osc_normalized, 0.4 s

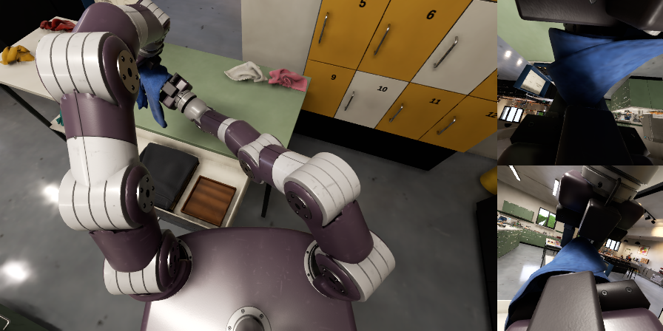R 587 294 533, 54 76 37, 59 -65 47, 7. L 603 329 538, 38 53 -76, -82 57 -1, 40. Base. Head 0 60. Camera 10 2 969, 50 0 -87, 0 -100 0

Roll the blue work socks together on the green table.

[0.000, 0.000, 0.000, 0.000, 0.000, 0.000, 0.84, -0.002, 0.002, 0.003, -0.002, -0.012, 0.000, 0.27, 0.000, 0.000, 0.000, 0.000, 0.000]
